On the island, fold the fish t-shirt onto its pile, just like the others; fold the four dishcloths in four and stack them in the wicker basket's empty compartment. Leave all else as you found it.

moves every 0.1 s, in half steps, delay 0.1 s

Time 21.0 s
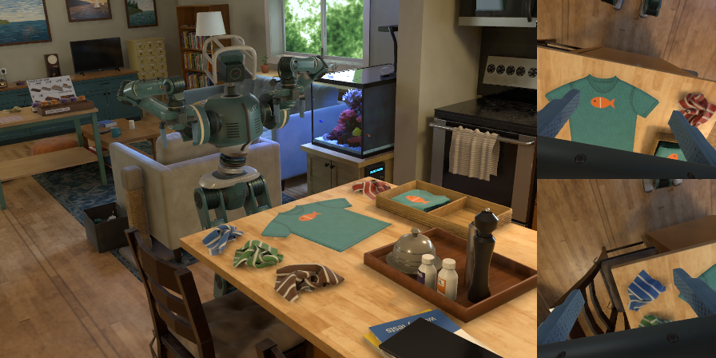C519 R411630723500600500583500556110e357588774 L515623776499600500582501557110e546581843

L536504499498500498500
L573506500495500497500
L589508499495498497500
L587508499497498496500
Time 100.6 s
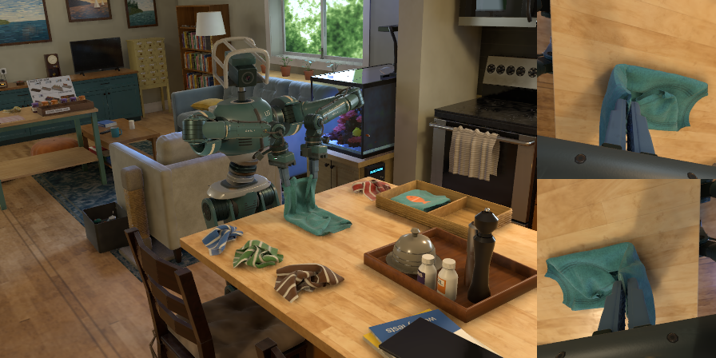C519 R509676723514599499442509581006e430612703 L538675744497599486560491420004e582612812

R535510450505500503500 L535512450507502503500
R537514450505500503500e531512502 L535516450507502503500
R535514452505500503500e535512503 L535516450505500503500
R531516459505500503500e535516503 L529518460503500504500
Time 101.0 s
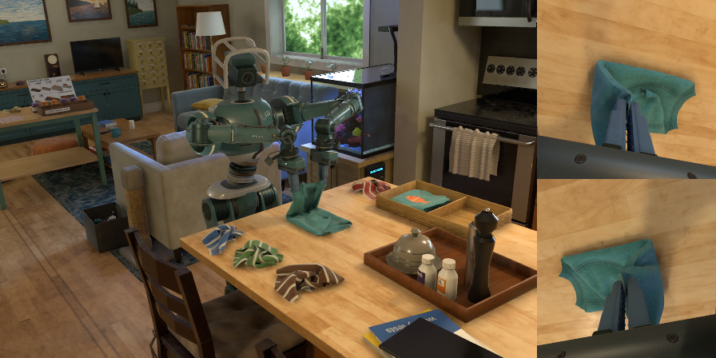C519 R517678712511599503441504581006e437615703 L546678732494599491559496420004e579617805

R524520467505498503500e529518502 L524522467505500503500
R522522469505498503500e527520503 L522522469505500503500
R523522471505500503500e531520504 L520522469505500503500
R523522471505500503500e527520505 L520522469505500503500
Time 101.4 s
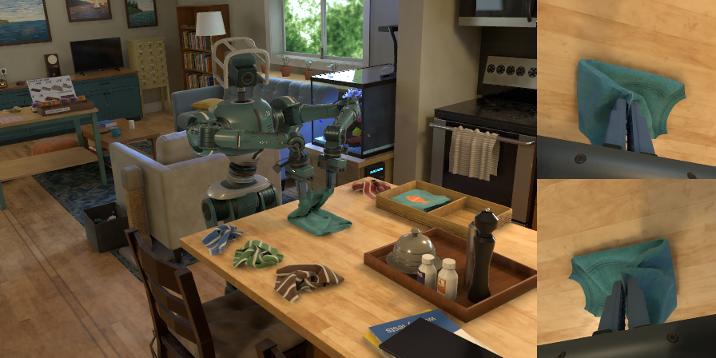C519 R522683704508599507441499581006e443619704 L551683725491599495559501419004e576621799

R521524471505500503500e532520506 L520524469505500503500
R522532469505500503500 L522532469505502503500
R524538467505500503500 L522540467505502503500
R524542467505498503500 L524544467505500503500
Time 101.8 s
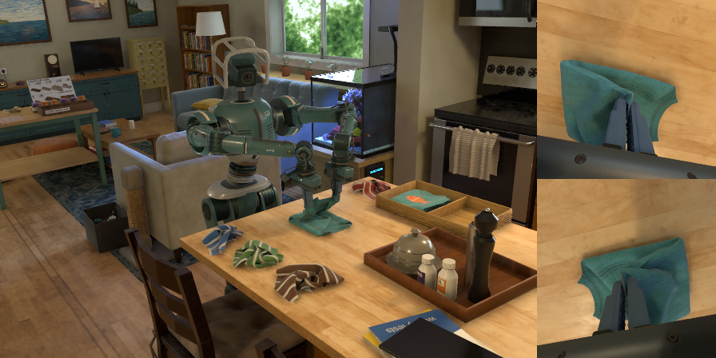C519 R527690697505599511441494580006e451625706 L556690718488599498558506419004e572627792

R524542467505498503500 L522544467505500503500
R519540472505500503500 L519540472505500503500
R516538478505500503500 L516538477505500503500
R514538479 L515538481
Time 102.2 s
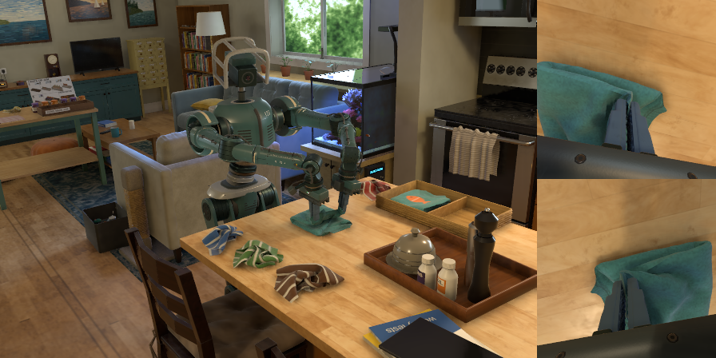C519 R531699691502599515440490579006e461633710 L560699712485599502558511419004e564635785

R515536481502500502500 L513538481502500502500
R508522488 L508524488
hold
hold
